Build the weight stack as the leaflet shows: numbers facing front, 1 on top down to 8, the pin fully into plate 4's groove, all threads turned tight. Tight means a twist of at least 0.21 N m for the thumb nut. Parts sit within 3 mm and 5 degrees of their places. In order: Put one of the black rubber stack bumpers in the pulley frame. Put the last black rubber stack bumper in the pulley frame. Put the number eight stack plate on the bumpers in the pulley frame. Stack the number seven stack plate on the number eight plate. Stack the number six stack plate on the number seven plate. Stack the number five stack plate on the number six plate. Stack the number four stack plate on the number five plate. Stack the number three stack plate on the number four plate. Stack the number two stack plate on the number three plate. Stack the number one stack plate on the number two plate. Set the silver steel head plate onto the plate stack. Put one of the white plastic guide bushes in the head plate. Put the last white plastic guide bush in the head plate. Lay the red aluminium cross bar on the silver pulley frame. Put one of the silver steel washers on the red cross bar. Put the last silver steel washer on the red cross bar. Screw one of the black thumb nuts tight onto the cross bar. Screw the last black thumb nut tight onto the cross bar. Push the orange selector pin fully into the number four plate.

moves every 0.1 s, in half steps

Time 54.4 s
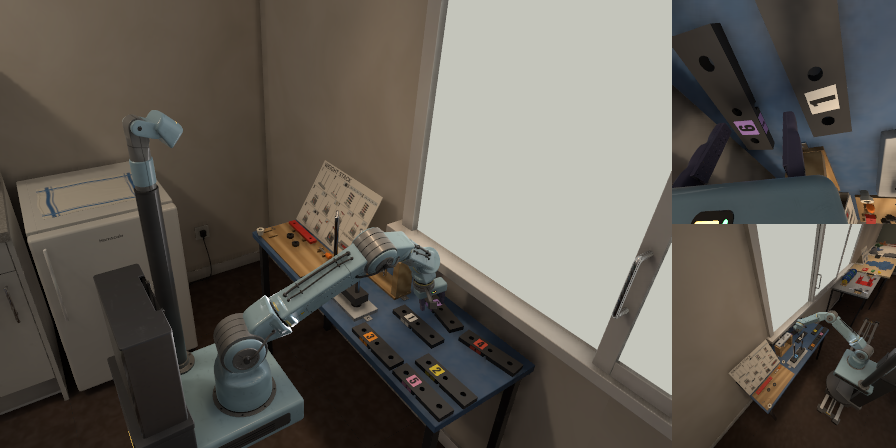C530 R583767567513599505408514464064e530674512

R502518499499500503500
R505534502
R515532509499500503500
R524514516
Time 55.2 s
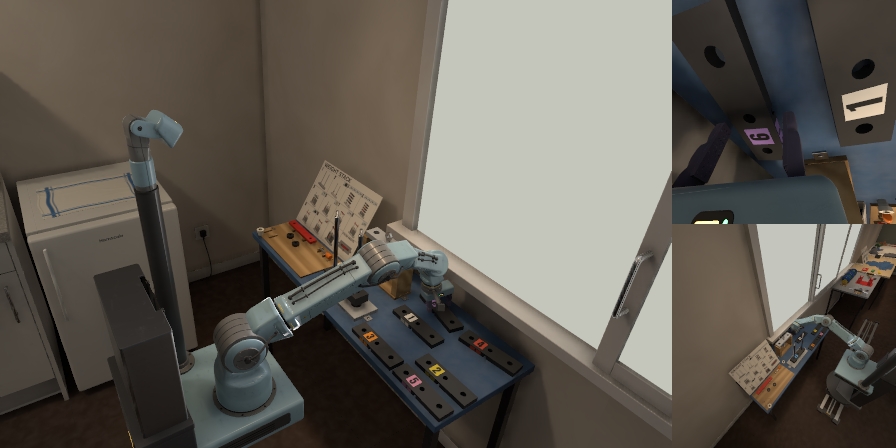C530 R591773572511599504407512464064e533688517

R515522509
R506526504500500500492
R505518502
R505506502
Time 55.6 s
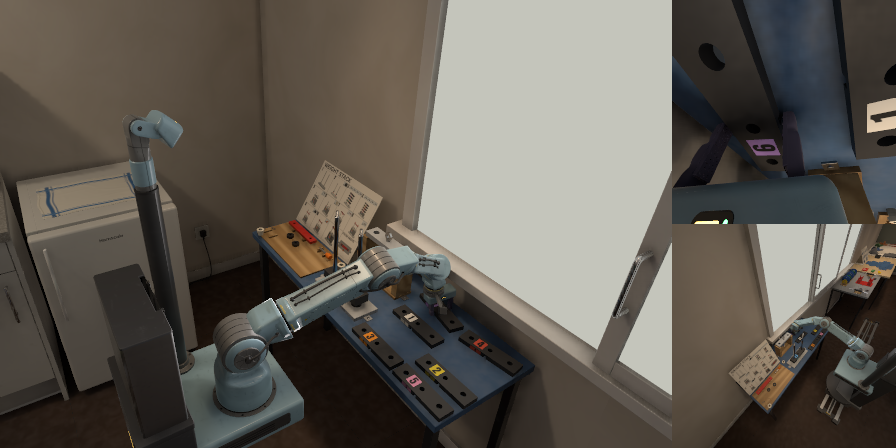C530 R593777574511599504407512464059e534694519

R503500501
hold
R500500500500500500460
R500500500500500500460
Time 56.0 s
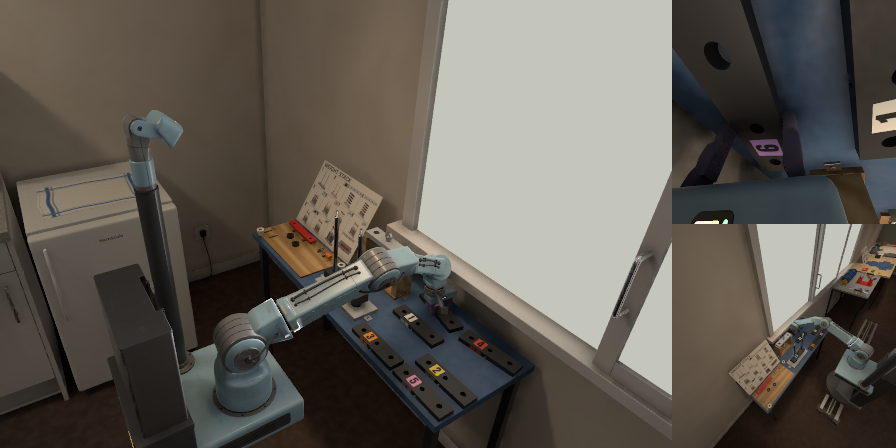C530 R594777574511599504407512464056e534694520

R500500500500500500490
R500500500500500500490
R500500500500500500490
hold
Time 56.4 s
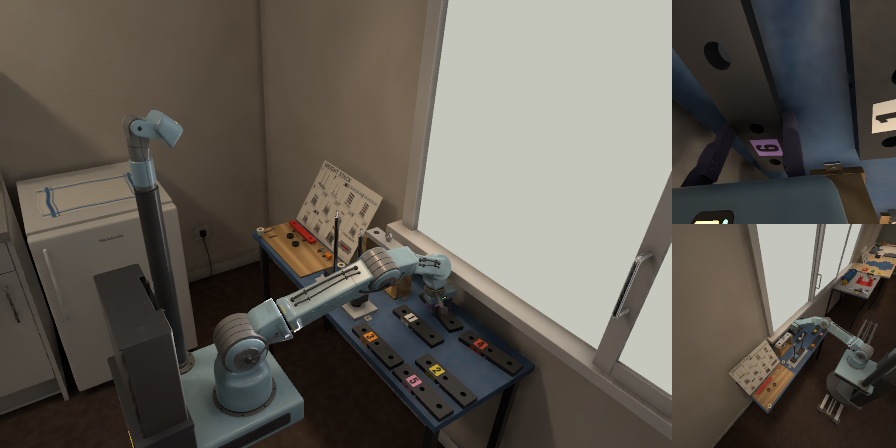C530 R594777574511599504407512464056e534694520

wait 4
R495488498
R489478494499498503500
R476472484497492508500
R467470479497488508500
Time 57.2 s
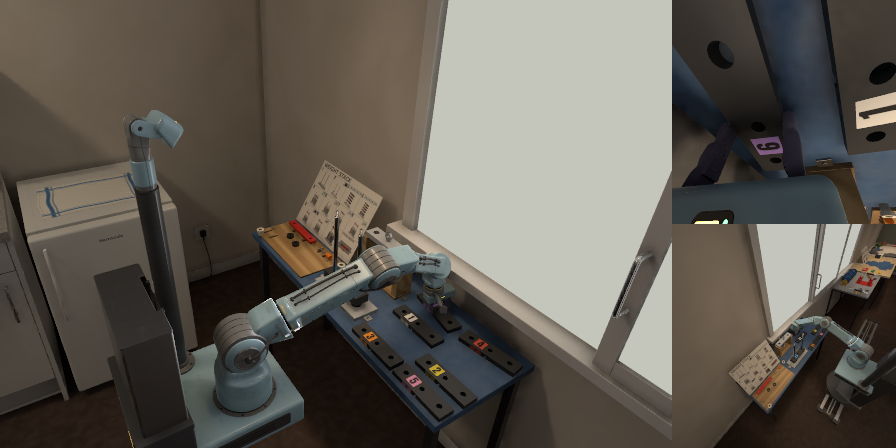C530 R592776573508600503408509463055e534691518

R461470475497486508500
R459462474497488508500
R452454468498488505500e491434463
R447440466501488502500
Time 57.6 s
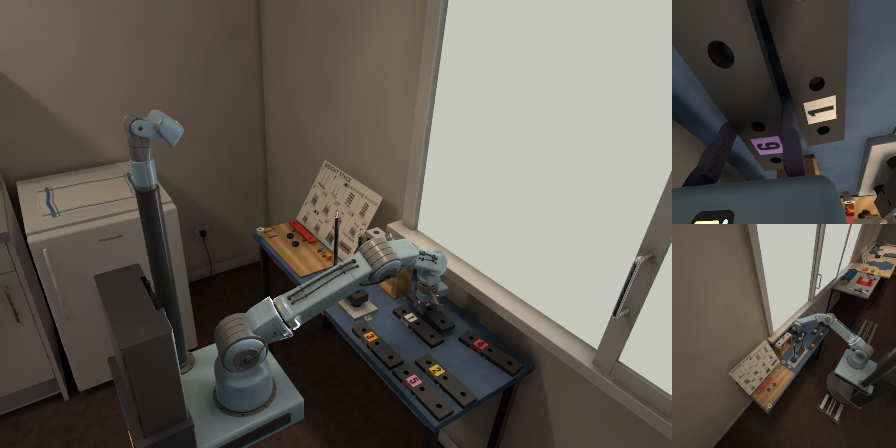C530 R581770566500600500412500452055e533681512

R453422470500490500500
R458404476
R464392482501496497500
R469386483
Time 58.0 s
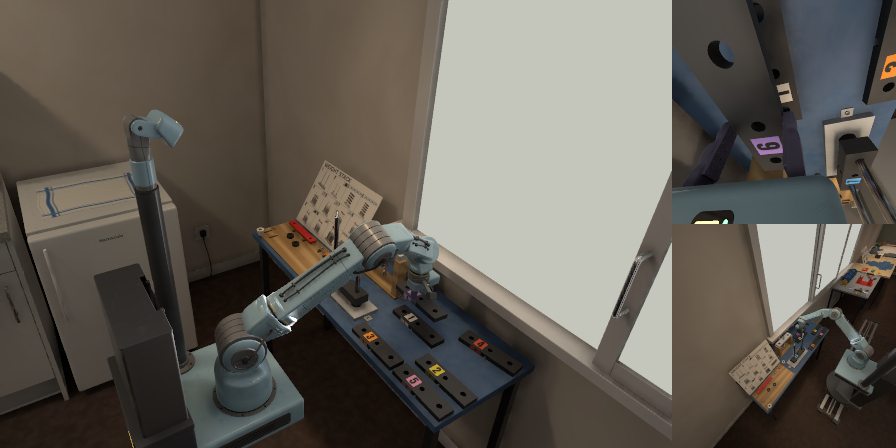C530 R572752560499600499415499447055e526663505

R472384486
R470384486502500499500
R470384486502498499500
R470386486
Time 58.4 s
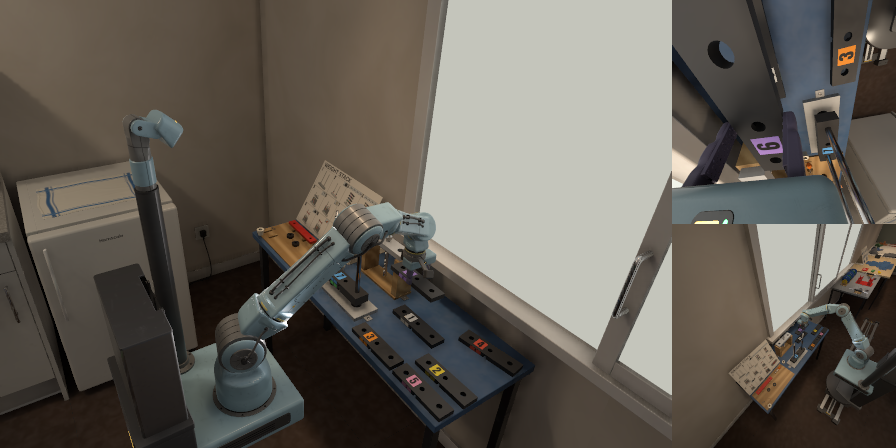C530 R565730557499600499416499446055e517649499

R467386494
R461388501501498497500
R455394517
R446402531
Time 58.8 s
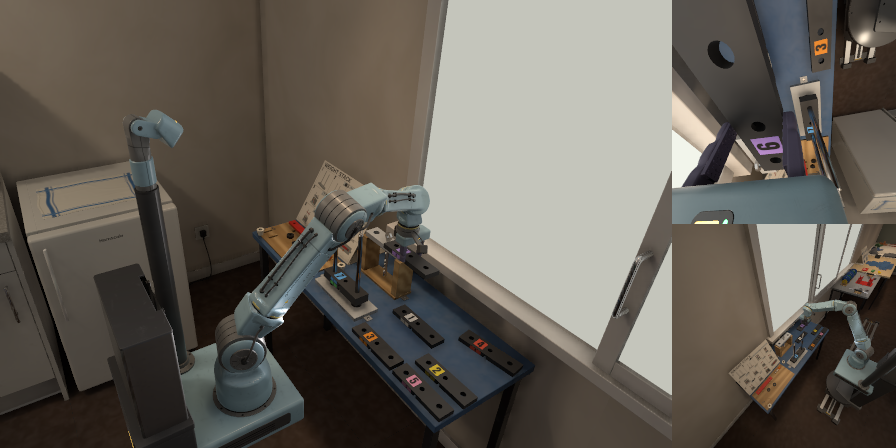C530 R557708557499600499416499446055e506639497

R436418550
R434436565
R434454580e480498534
R434468586
